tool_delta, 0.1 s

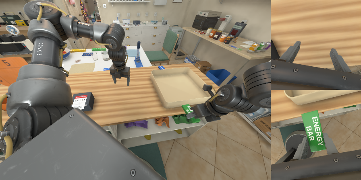R 291 414 222, -5 97 25, 98 0 19, 39. L -92 401 456, -3 100 7, 98 4 -21, 80. Base. Head 34 46. Camera 546, 0 72 69, 100 0 0

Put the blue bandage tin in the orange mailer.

R501500500500500500496 L500499500500500500500 B490500447
